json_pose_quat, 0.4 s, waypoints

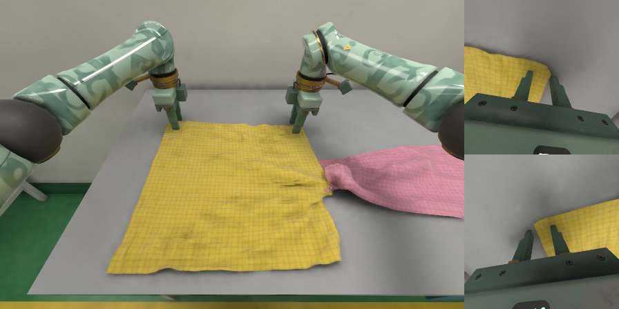R 692 -186 157, 0 2 -100, -100 2 0, 34. L 708 167 157, 0 0 -100, 100 0 0, 34. Base. Head 0 48. Camera 252 0 515, 67 0 -74, 0 -100 0
{"right": {"position": [0.692, -0.186, 0.157], "rotation": [0.007, -0.701, 0.713, 0.006], "gripper": 0.034}, "left": {"position": [0.708, 0.167, 0.157], "rotation": [0.002, 0.707, 0.707, -0.002], "gripper": 0.034}, "base": [0.000, 0.000, 0.000], "head": [0.000, 0.839]}

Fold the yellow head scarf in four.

{"right": {"position": [0.692, -0.185, 0.154], "rotation": [0.006, -0.702, 0.712, 0.007]}, "left": {"position": [0.708, 0.167, 0.154]}}
